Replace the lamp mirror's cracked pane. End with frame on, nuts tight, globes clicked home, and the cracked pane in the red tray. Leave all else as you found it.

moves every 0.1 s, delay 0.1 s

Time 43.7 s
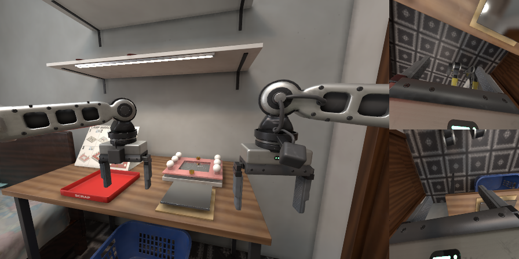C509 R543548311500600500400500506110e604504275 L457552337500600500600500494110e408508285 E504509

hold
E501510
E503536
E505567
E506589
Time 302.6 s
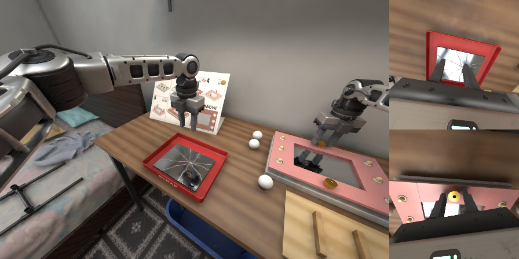C536 R631586349500600500599500485038e615525279 L499570355500600499584500445042e443514310 E506535

R500500500500444500500
R500500500500443500500
R500500500500443500500
R500500500500444500500
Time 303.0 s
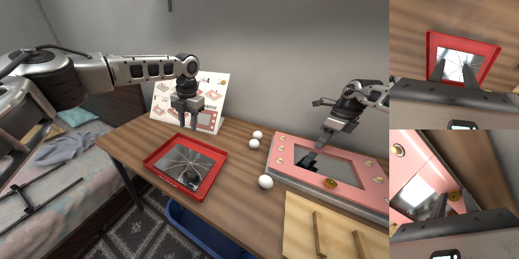C536 R631586349500600500577500563038e615526279 L499570355500600499584500445042e443514310 E506536

R500500500500444500500
R500500500500444500500
R500500500500444500500e500498499
R500500500500444500500
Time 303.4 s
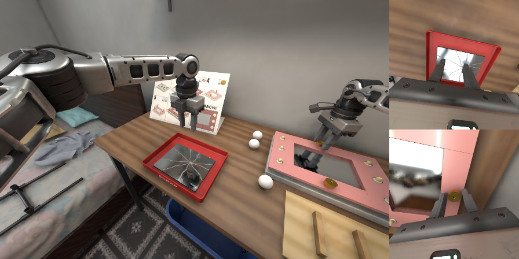C536 R631586349500600500506500600038e615527279 L499570355500600499584500445042e443514310 E506536

R500500500500444500500
R500500500500443500500
R500500500500443500500
R500500500500448500500
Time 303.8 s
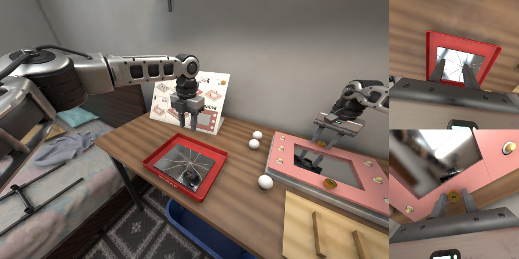C536 R631586349500600500429500571038e615527279 L499570355500600499584500445042e443514310 E506536

R500500500500467500500
hold
hold
hold
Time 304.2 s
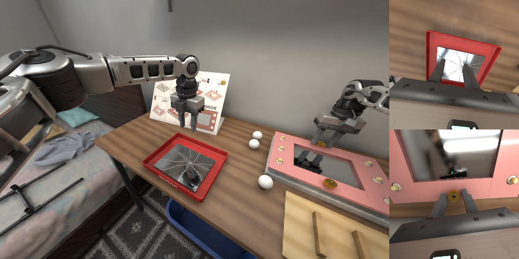C536 R631586349500600500408500538038e615528279 L499570355500600499584500445042e443514310 E506536

R500500500500500500478
hold
hold
hold
R500500500500512500500
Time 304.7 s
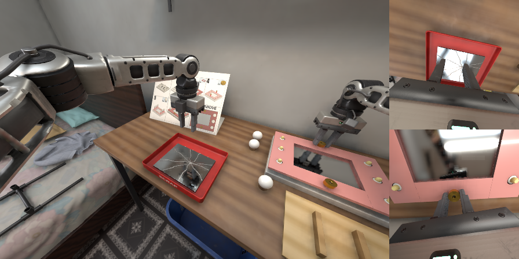C536 R631586349500600500408500538027e615528279 L499570355500600499584500445042e443514310 E506536

R500500500500534500500
R500500500500550500500
R500500500500556500500
R500500500500557500500e499496501
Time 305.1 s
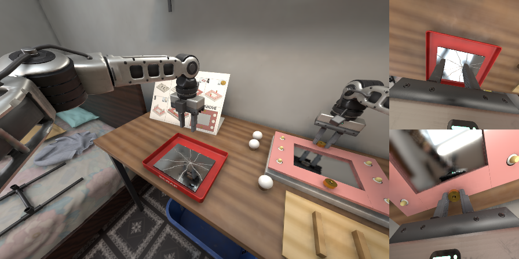C536 R631586349500600500432500573027e615528279 L499570355500600499584500445042e443514310 E506536

R500500500500556500500
R500500500500556500500
R500500500500556500500
R500500500500556500500
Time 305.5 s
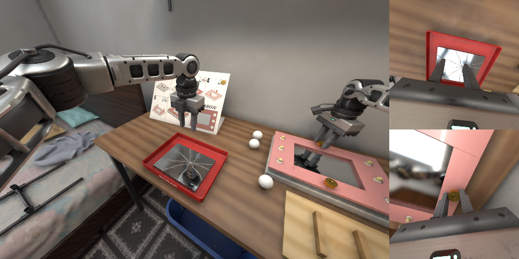C536 R631585349500600500508500600027e615526279 L499570355500600499584500445042e443514310 E506536

R500500500500557500500
R500500500500557500500
R500500500500556500500
R500500500500556500500
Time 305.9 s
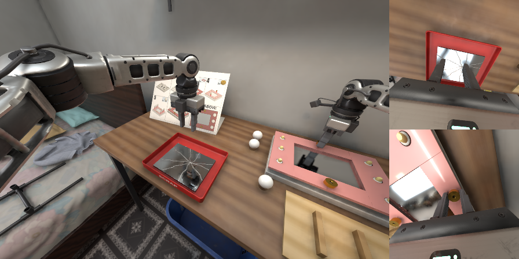C536 R631585349500600500579500561027e615526279 L499570355500600499584500445042e443514310 E506536

R500500500500556500500
R500500500500556500500e499497500
R500500500500556500500
R500500500500557500500
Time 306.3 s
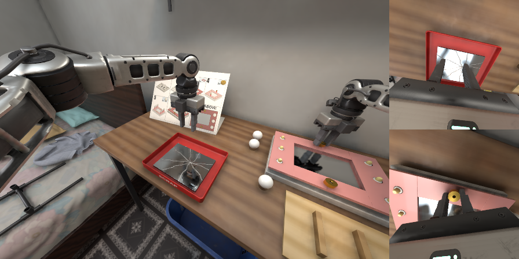C536 R631586349500600500599500483027e615526279 L499570355500600499584500445042e443514310 E506536

R500500500500557500500
R499500500500556500500
R499500500500556500500
R499500500500556500500e499496501
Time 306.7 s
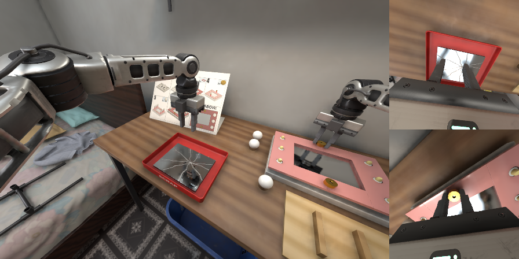C536 R631586349500600500553500415027e614525279 L499570355500600499584500445042e443514310 E506536

R500500500500556500500
R500500500500556500500
R500500500500556500500
R499500500500556500500
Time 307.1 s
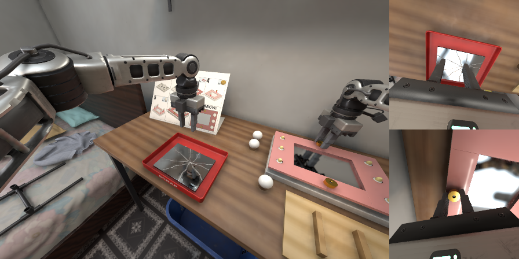C536 R631586349500600500474500404027e614524280 L499570355500600499584500445042e443514310 E506536

R499500500500557500500
R500500500500557500500
R500500500500556500500
R500500500500544500500
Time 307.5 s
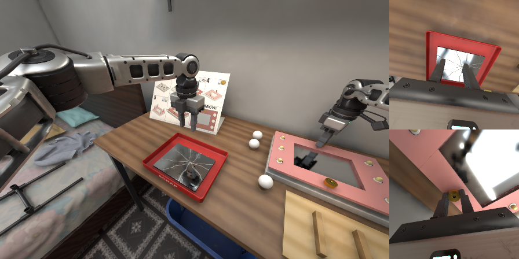C536 R631586349500600500411500455027e614524279 L499570355500600499584500445042e443514310 E506536

R500500500500522500500
hold
hold
R500500500500500500511
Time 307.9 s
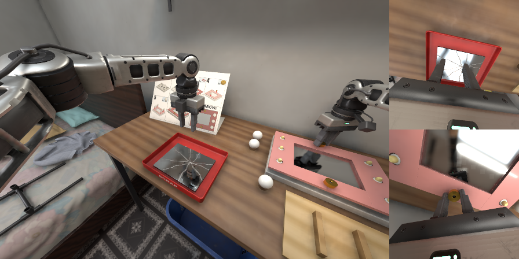C536 R631586349500600500400500493027e614523279 L499570355500600499584500445042e443514310 E506536

hold
hold
hold
R500500500500496500500
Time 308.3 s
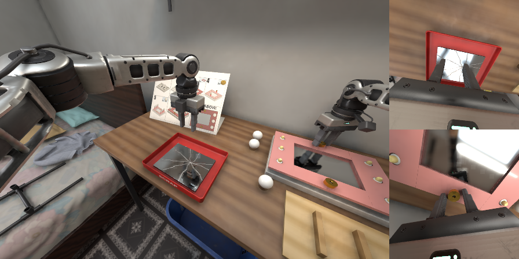C536 R631586349500600500400500493038e614523279 L499570355500600499584500445042e443514310 E506536

R500500500500477500500e499498501
R500500500500456500500
R500500500500446500500
R500500500500444500500
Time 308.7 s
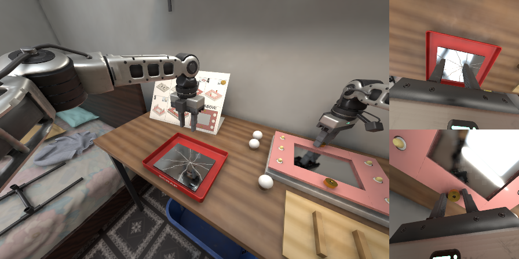C536 R631586349500600500408500461038e614523280 L499570355500600499584500445042e443514310 E506536

R500500500500444500500
R500500500500443500500
R500500500500443500500
R500500500500444500500
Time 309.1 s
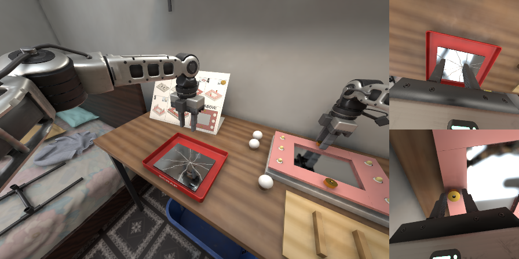C536 R631586349499600500467500406038e614524280 L499570355500600499584500445042e443514310 E506536

R500500500500444500500
R500500500501444500500
R500500500501444500500
R500500500500444500500
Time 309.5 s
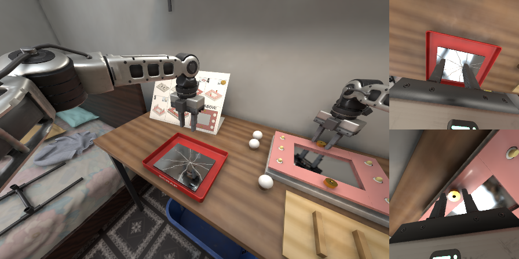C536 R631585349500600500547500412038e615525279 L499570355500600499584500445042e443514310 E506536

R500500500500444500500e499498501
R500500500500444500500
R500499500500443500500
R500500500500443500500
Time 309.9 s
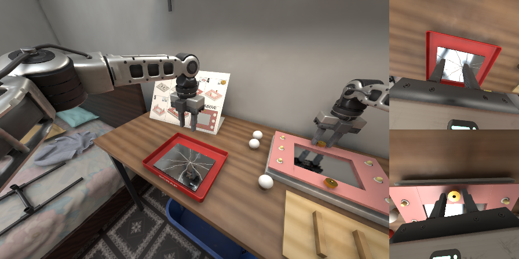C536 R631585349500600500597500475038e615525279 L499570355500600499584500445042e443514310 E506536

R500500500500444500500
R500500500500444500500
R500500500500444500500
R500500500500444500500
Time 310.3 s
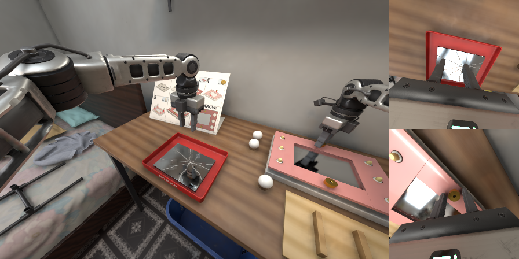C536 R631585349500600500583500555038e615526279 L499570355500600499584500445042e443514310 E506536

R500500500500444500500
R500501500500444500500
R501501500500444500500
R501500500500444500500
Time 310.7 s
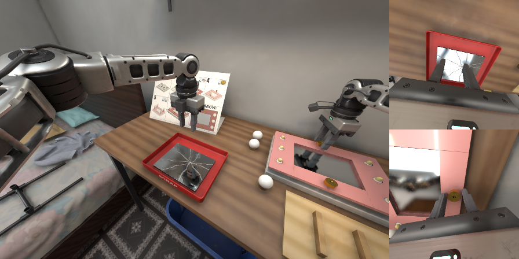C536 R630585349500600500515500599038e615527279 L499570355500600499584500445042e443514310 E506536

R500499500500444500500
R500500500500443500500e500499501
R500500500500443500500
R499500500500448500500
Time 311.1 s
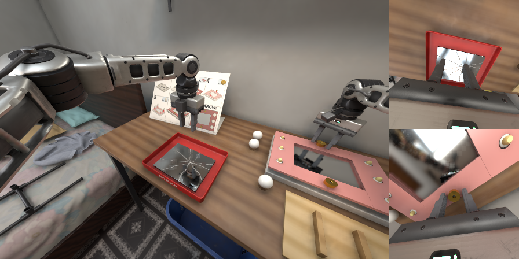C536 R631586349500600500437500578038e615527279 L499570355500600499584500445042e443514310 E506536

R500500499499467500500
R500500500
R500500501500498500500
hold
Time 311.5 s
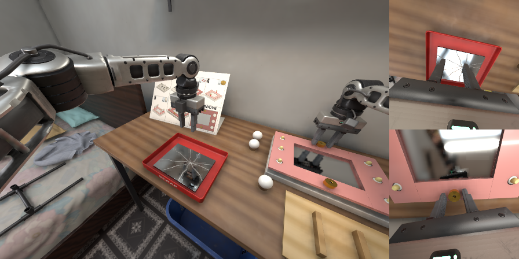C536 R631586349500600500407500538038e615528279 L499570355500600499584500445042e443514310 E506536

R500500500
R500500500500500500478
hold
hold
